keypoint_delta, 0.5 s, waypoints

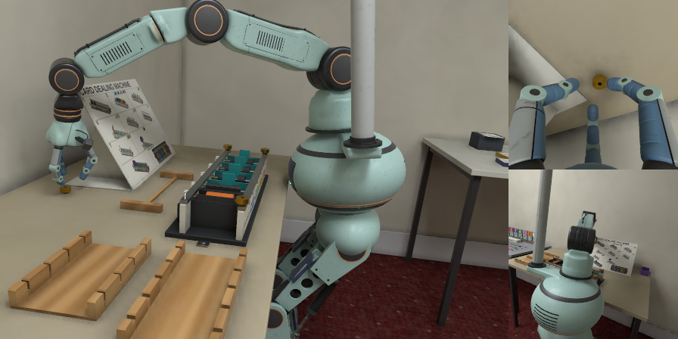R -450 320 938, -10 99 12, -93 -4 -38, 46, tips 0 -31 146, 27 15 147, -27 15 147. Base. Camera 368, 2 28 96, 100 -7 0

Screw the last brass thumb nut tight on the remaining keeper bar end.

R493514496503500502495499498t500500500i501500500m500500500 B500500500
